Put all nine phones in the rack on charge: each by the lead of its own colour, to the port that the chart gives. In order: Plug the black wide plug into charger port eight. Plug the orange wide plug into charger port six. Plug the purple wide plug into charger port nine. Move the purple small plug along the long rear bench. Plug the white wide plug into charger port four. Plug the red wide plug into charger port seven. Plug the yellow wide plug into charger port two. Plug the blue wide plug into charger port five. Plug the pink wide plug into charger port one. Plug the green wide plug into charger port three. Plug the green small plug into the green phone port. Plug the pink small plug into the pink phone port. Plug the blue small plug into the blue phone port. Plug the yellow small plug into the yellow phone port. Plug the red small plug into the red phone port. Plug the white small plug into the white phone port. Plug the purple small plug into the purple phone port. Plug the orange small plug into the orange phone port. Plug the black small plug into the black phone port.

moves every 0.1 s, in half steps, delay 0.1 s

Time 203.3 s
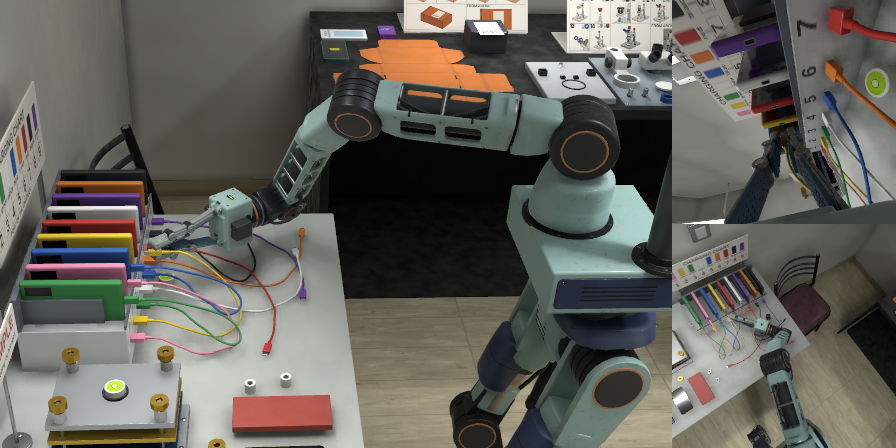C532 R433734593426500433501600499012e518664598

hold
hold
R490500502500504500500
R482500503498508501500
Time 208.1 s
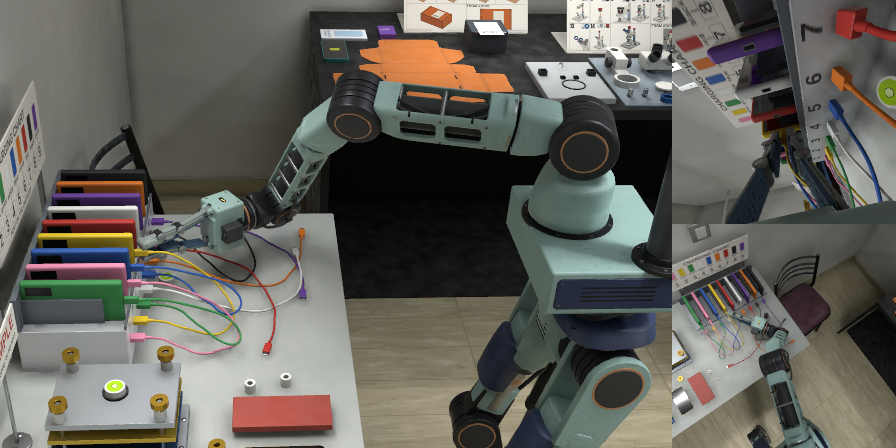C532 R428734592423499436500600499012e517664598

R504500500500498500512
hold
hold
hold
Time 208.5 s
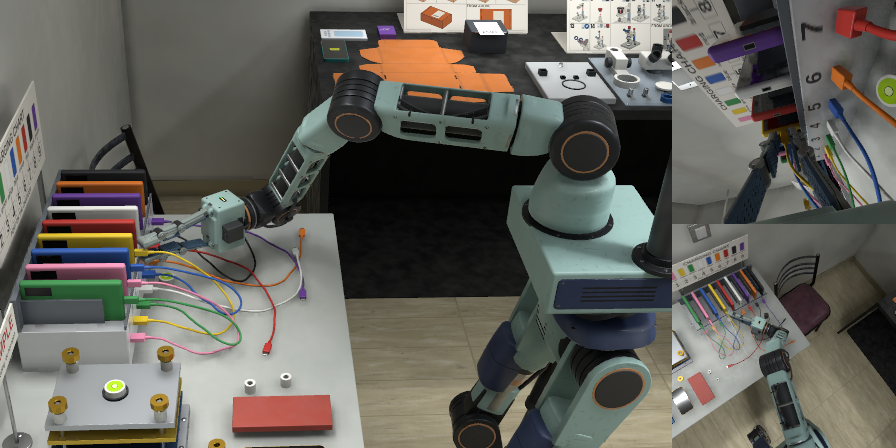C532 R429734592423499436500600499024e518664598

hold
hold
R518500508502500499508
R548498525504498500500e501486504
R562496535511496500500e503478508
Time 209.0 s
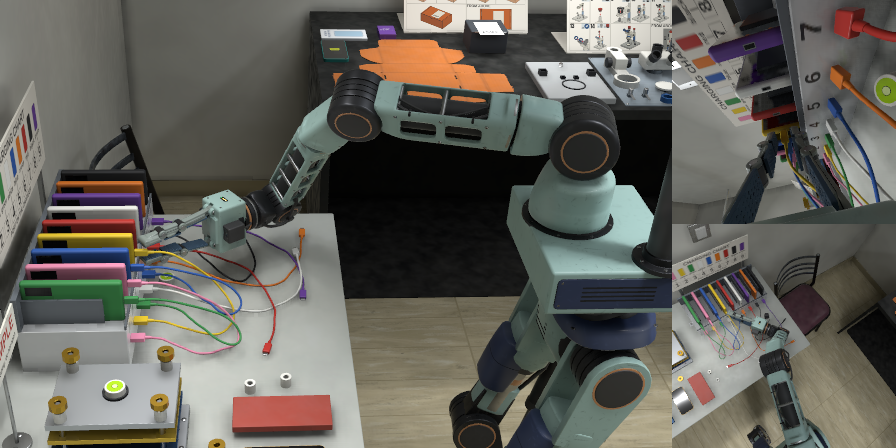C532 R430734593423500436500600500027e518663598

R558496530517492500500
R548494521523490500500e504466511
R538494511529486502500e504462500
R534494505533484503500e502464489
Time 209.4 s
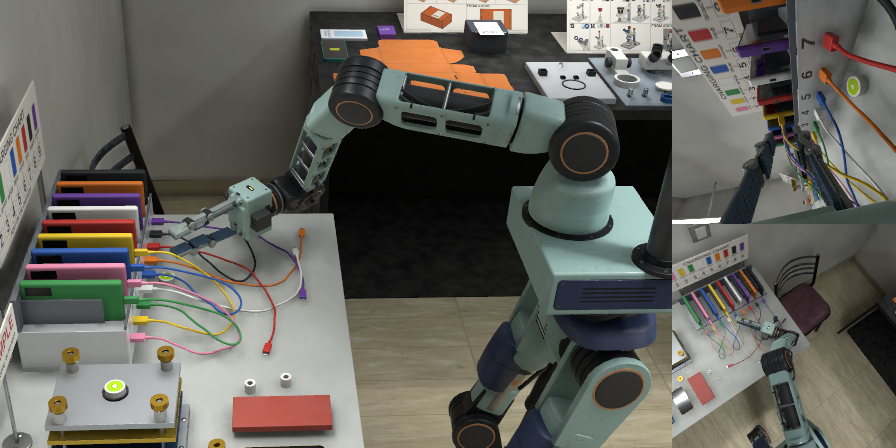C532 R443733599426508433500599512032e518657600

R532494499533482503500e501468478
R529492498533482503500e500472477
R528492496532480505500e500474472
R530490493530480506500e500478470
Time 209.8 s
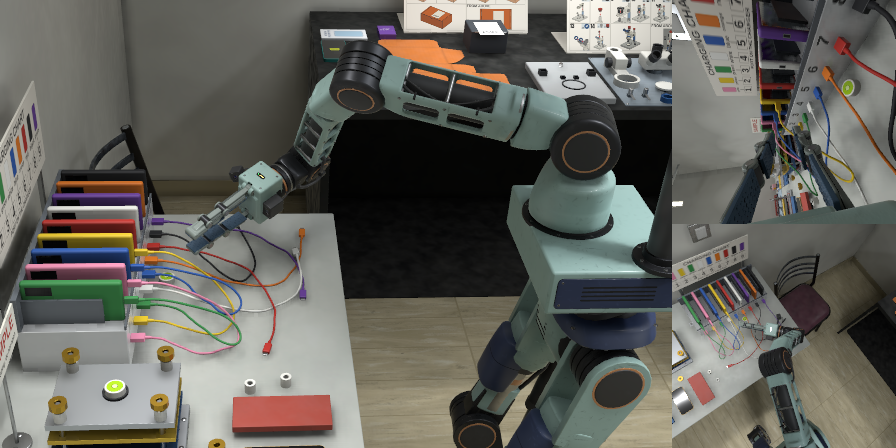C532 R450732600434524428495593535032e519650596

R531492493530480506500
R529492491529478509500
R528492490529478509500
R530494489527478509500e506470483
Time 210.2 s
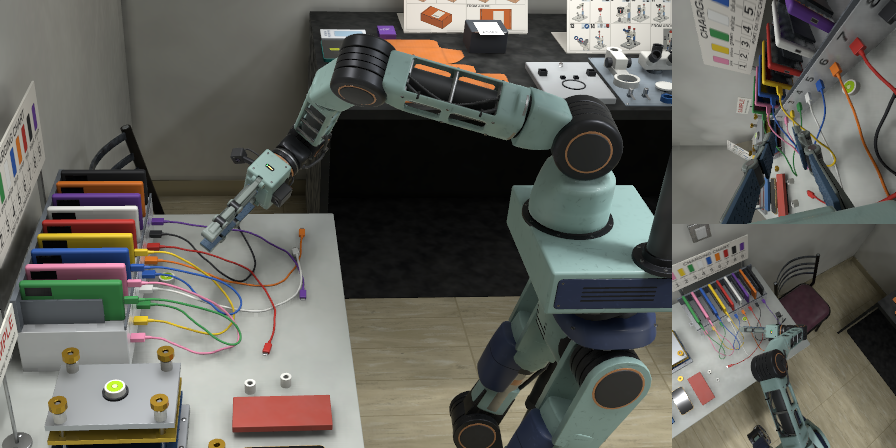C532 R456730598444537426483582554032e519645589

R530494489525476510500e508468488
R531496491526474512500
R529498487524474512500
R529498485522474513500
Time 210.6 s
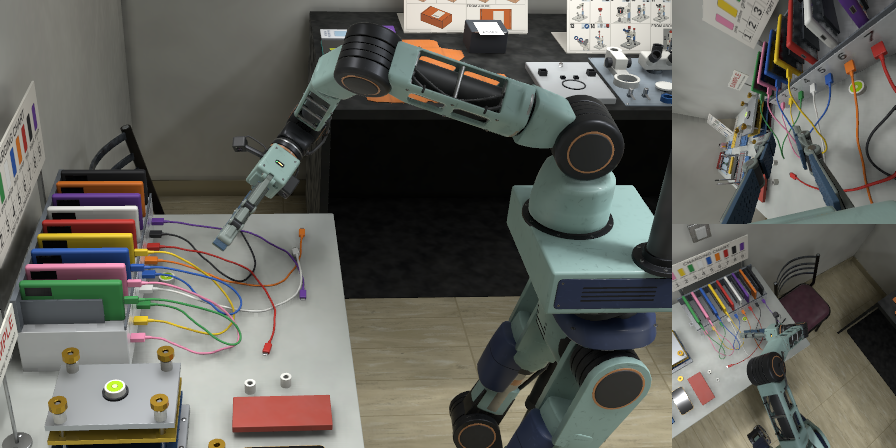C532 R463729596453548426467568565032e520639585

R529500487520474514500
R529504487518472515500
R529506487518472515500
R529508485517472517500e500502477
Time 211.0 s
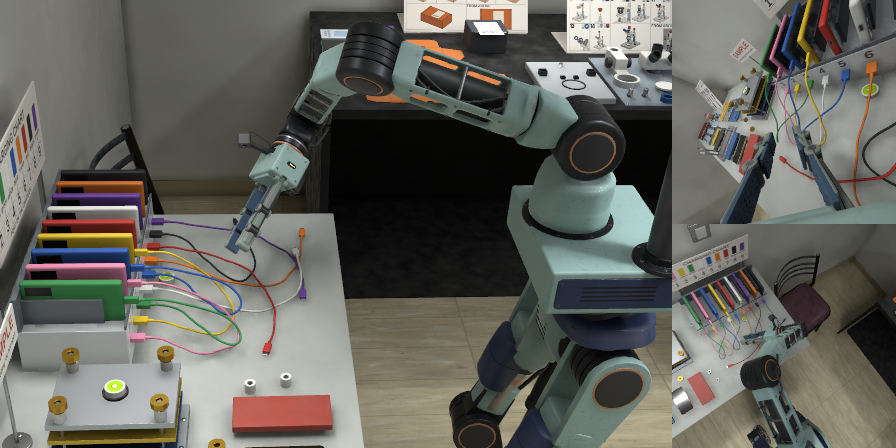C532 R469729593462555426447553566032e521636580

R529510485515472518500e500502483
R527514486513470517500e502494499
R525516487511470517500e502492506
R524518485510470520500
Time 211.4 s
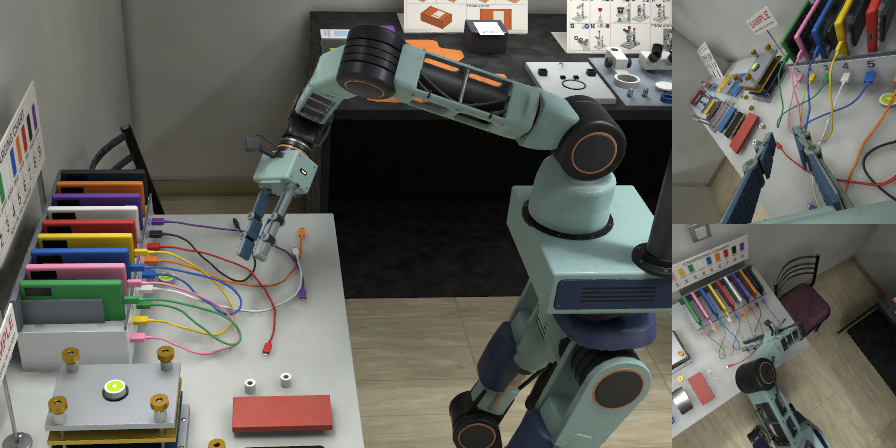C532 R475731590471560425427537558032e521636577

R523520483510470520500
R520522484510470520500
R519524487508470521500
R517528487506470521500
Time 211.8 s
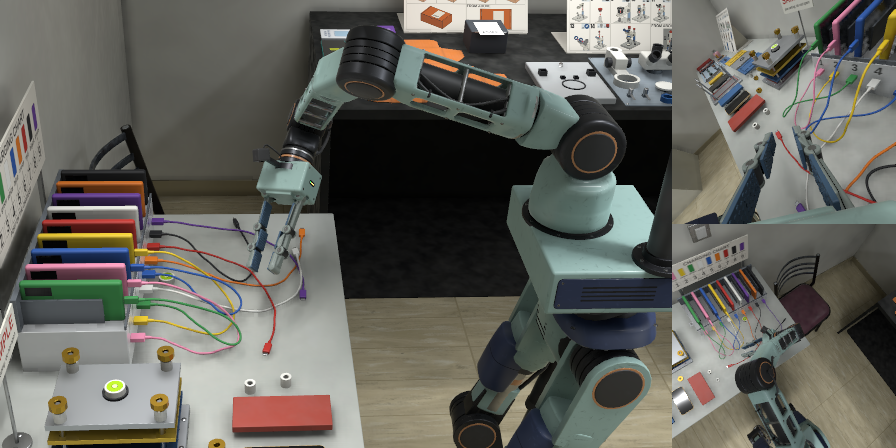C532 R480735587479561424412521542032e521637577

R512530487503472520500
R508534488503474518500e492530496
R506538487504478516500e492534495
R503530490502484512500e494526496
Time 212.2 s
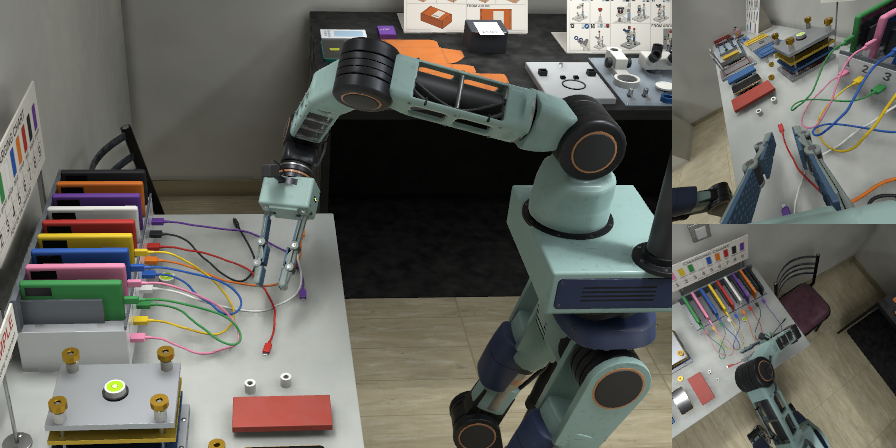C532 R483742584486561422403505522032e519642577

R500514496
R500504500501498502500
R500500500
hold
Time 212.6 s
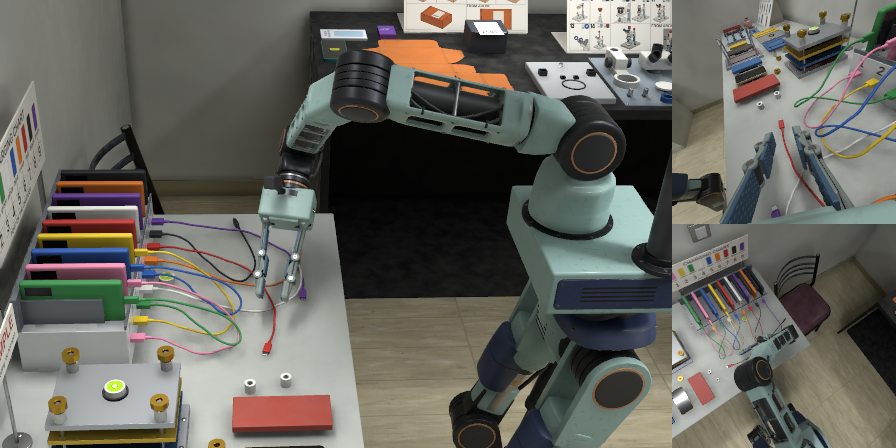C532 R484746583488561422401500515032e518646576

R498504484500500500489
R496512455
R493520436
R495526440e502506461
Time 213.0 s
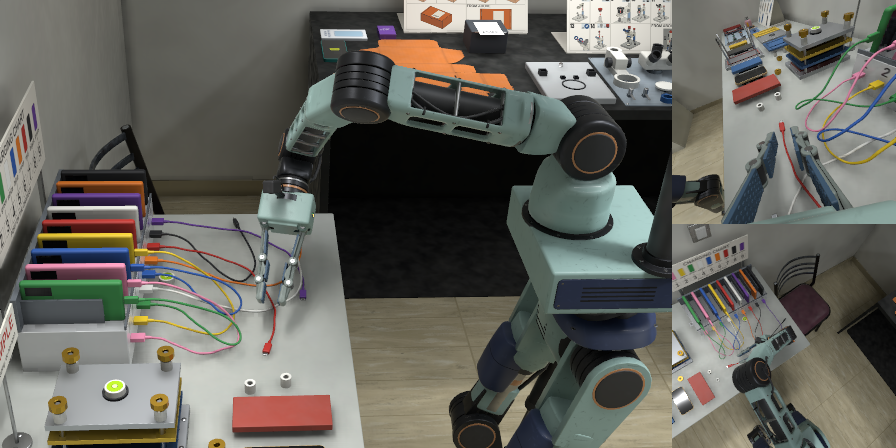C532 R483747578488561422401500514022e519645574

R498530454e501514468
R498532467
R498530477
R498530488
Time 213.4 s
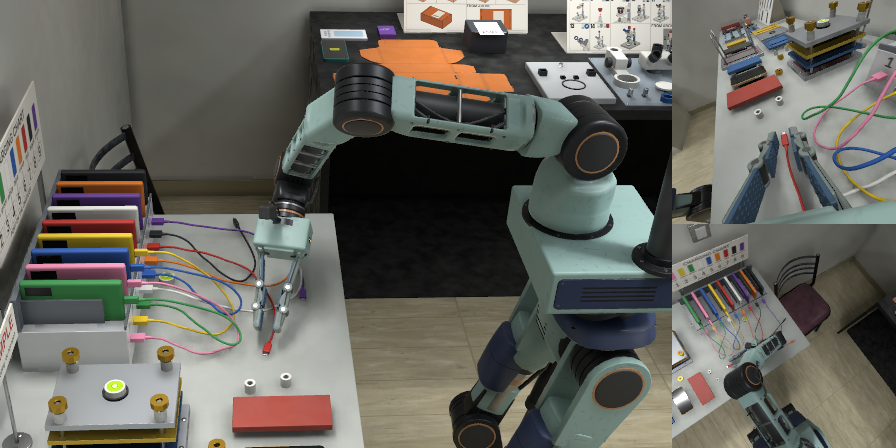C532 R483754568488561422401500514021e519648567

R500526494
R499520498
R500514500
hold
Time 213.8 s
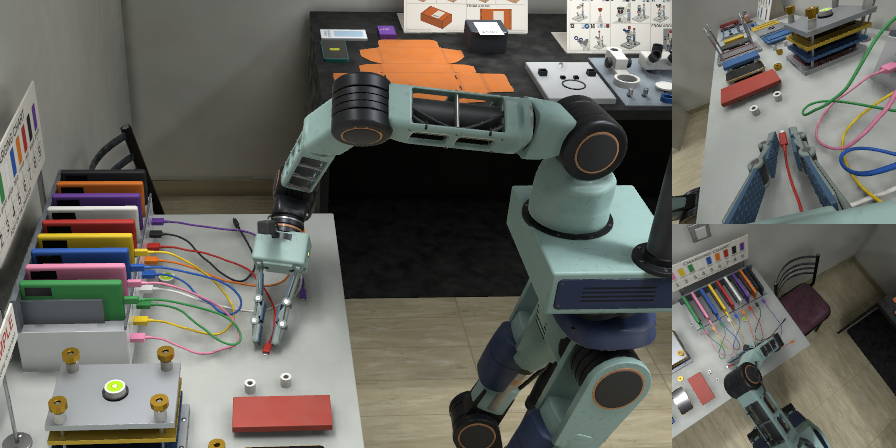C532 R482759566488561422401500514021e518652568

hold
R500504500502500499479
hold
hold
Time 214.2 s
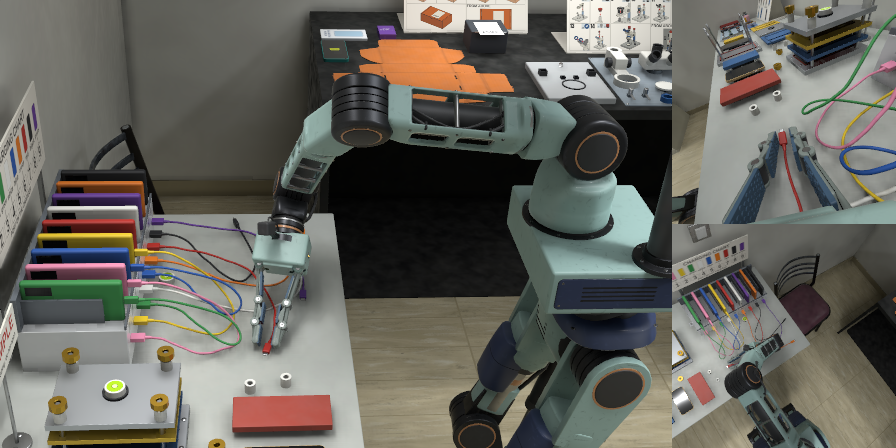C532 R483759566489561422401500514019e518652568

hold
hold
hold
R496476501497504497500e503486497
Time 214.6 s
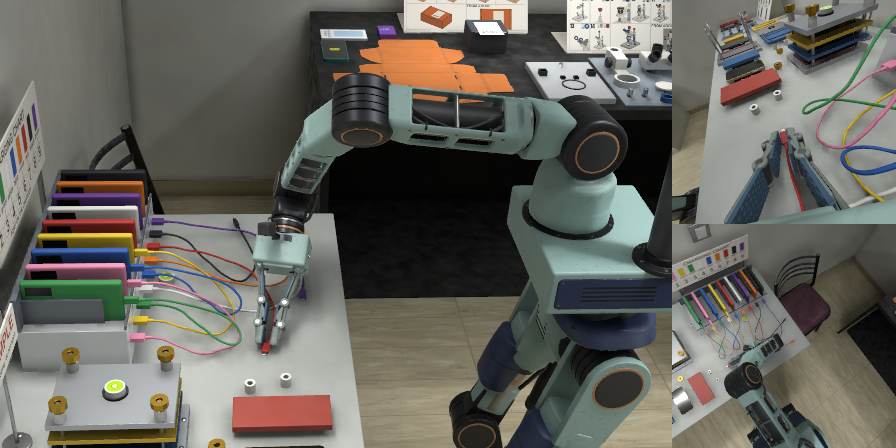C532 R483759566489561422401500514012e518652568

R497448503493506494500e506466500
R500436504490510489500e505464509
R499442509484514485500e502476523
R496452512478516480500
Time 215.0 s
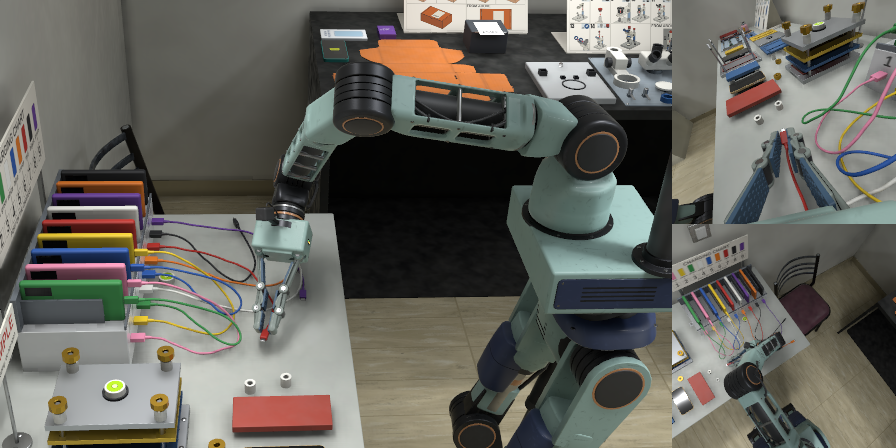C532 R482749566487557419402507521012e519645569

R495456517477516479500
R495460521478518480500e500486551
R495462525478520480500e503480565
R491464529477520479500e506482573
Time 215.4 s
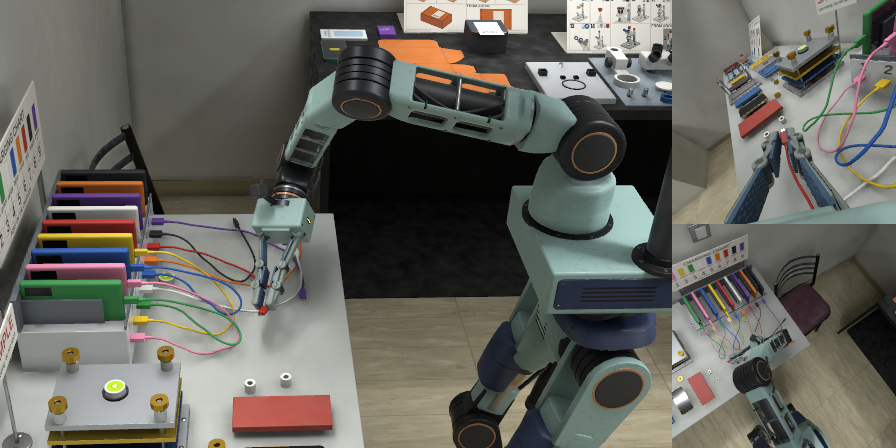C532 R481740570484546413408526531012e519642581

R490466531477518479500e507486572
R491468533477518479500e509490571
R490472536477520479500e513490570
R486474537478520480500e515494569
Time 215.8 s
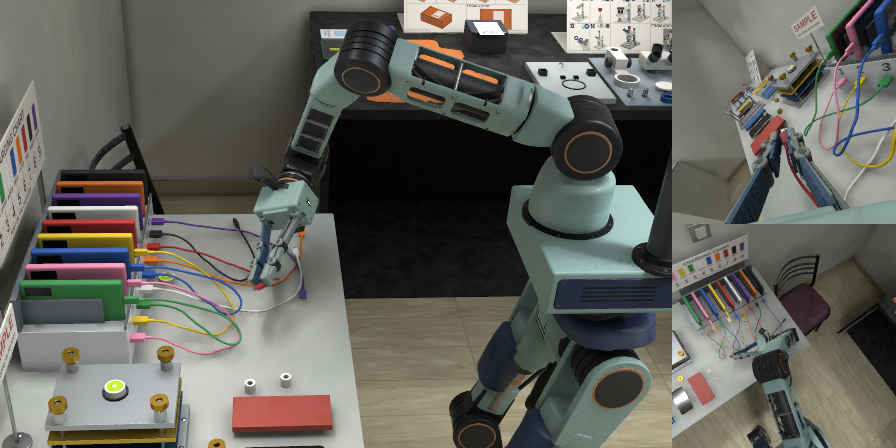C532 R479733576478535409418543536012e520640592

R484476538478520480500e516496567
R482480537477520479500e517500564
R478484538477520479500e518504561
R476488539477518479500
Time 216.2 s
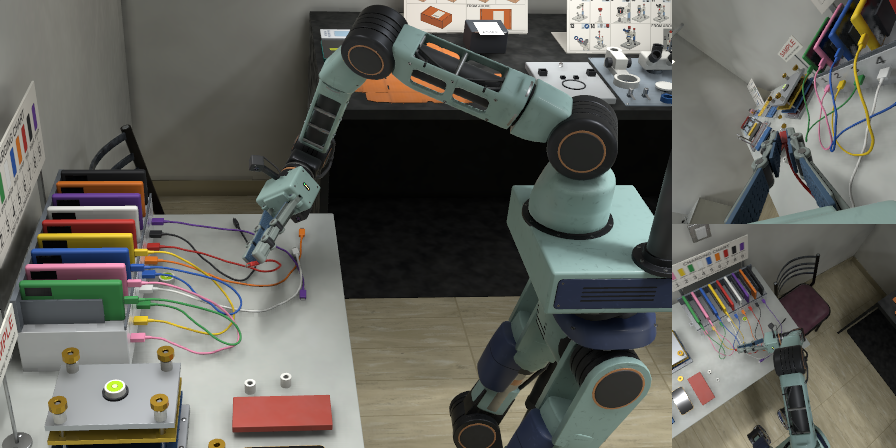C532 R476728584469523408432562539012e524639606

R475492537478518480500
R472498534480520480500
R470502535479520478500
R468504533477520479500
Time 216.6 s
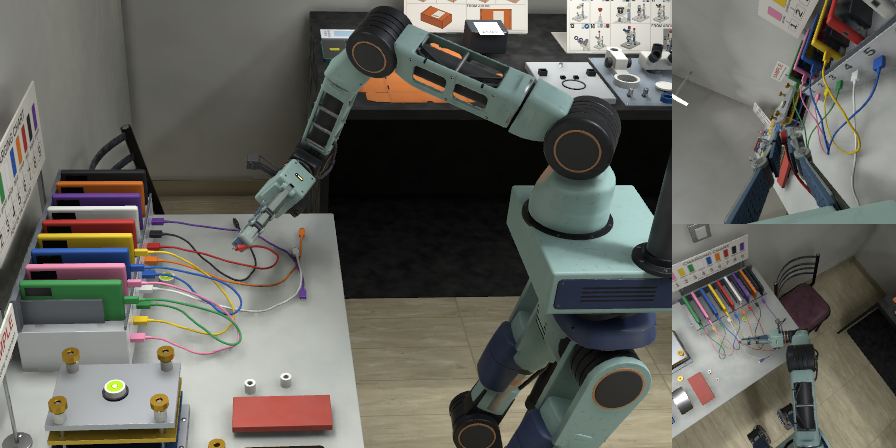C532 R470726592459514410448578536012e526643615

R467506531477522479500
R466508530478522480500
R465510528480520480500
R462510525479520478500
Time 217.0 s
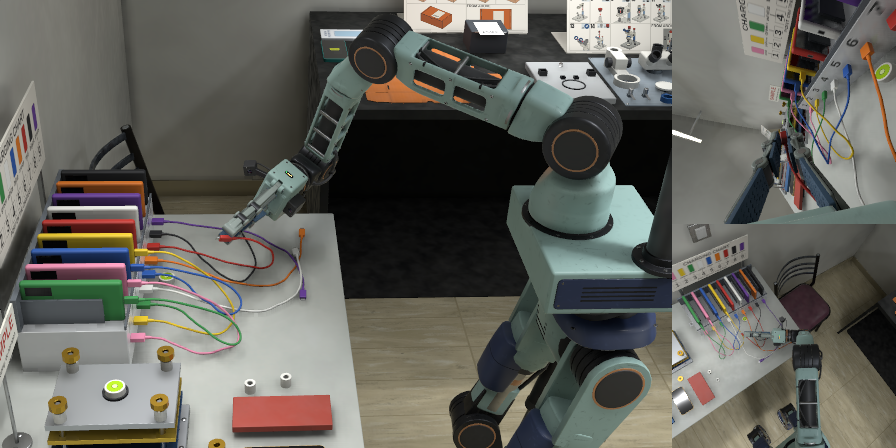C532 R463728599447506415466590527012e527648621

R461510521479520478500
R459512517477520479500
R459510515478520480500
R457510510480520482500e495508493
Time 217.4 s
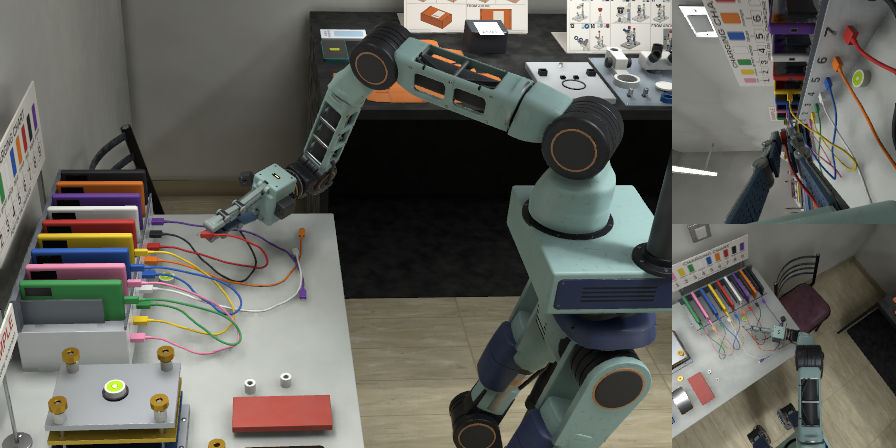C532 R454730604437502423485598515012e528652624

R453510505483518483500
R449510502486512486500
R451510501490510489500
R455510500495506493500
